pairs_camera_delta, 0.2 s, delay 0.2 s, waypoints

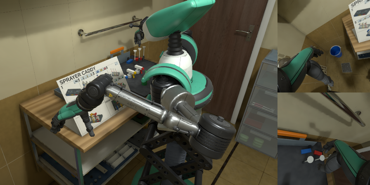R -5 -385 1820, -3 86 50, -32 -49 81, 47, tips 15 16 124, 24 77 125, 6 78 125, -10 40 66, -21 39 60. L -212 125 771, -4 86 52, 96 17 -22, 96, tips 15 12 123, 21 -106 124, 4 -106 125, -12 -107 122, -28 -104 102. Base. Camera 797, 4 -85 -52

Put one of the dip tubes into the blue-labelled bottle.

R: position x=+45 y=-26 z=+66 rotation rx=+0.3 ry=-4.0 rz=-2.1 grip=+1 thumb thumb_x=+0 thumb_y=+0 thumb_z=+0 index index_x=+0 index_y=+0 index_z=+0 middle middle_x=+0 middle_y=+0 middle_z=+0 ring ring_x=+0 ring_y=+0 ring_z=+1 little little_x=+0 little_y=-1 little_z=-1 | L: position x=+1 y=+0 z=-1 rotation rx=+0.2 ry=-0.3 rz=+0.1 | base forward=+0 left=+0 turn_left=+0.0
